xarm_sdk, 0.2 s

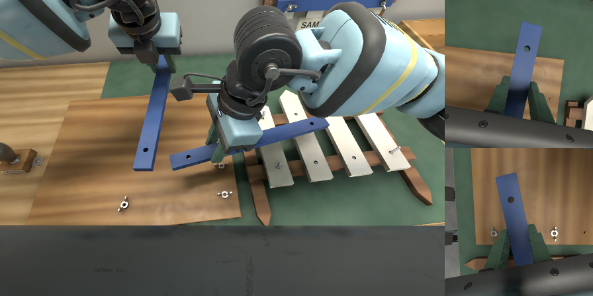R 388 16 908, -9 31 -95, 95 30 0, 29. L 574 132 955, 34 0 -94, 0 -100 0, 29. Base. Head 0 60. Camera 196 1 1247, 50 0 -87, 0 -100 0
right.set_servo_cartesian([388.3, 16.0, 908.2, 179.7, -18.8, 107.6])
right.set_gripper_position(225)
left.set_servo_cartesian([573.9, 131.7, 954.7, -179.9, -19.6, -0.2])
left.set_gripper_position(225)
base.move(0.0, 0.0, 0.0)
head.move(0.0, 60.1)

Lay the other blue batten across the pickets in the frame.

right.set_servo_cartesian([388.3, 15.3, 908.4, 179.8, -18.7, 107.6])
right.set_gripper_position(9)
left.set_servo_cartesian([573.4, 131.3, 954.4, -179.8, -19.6, -0.2])
left.set_gripper_position(9)
base.move(-1.0, -10.2, -0.8)
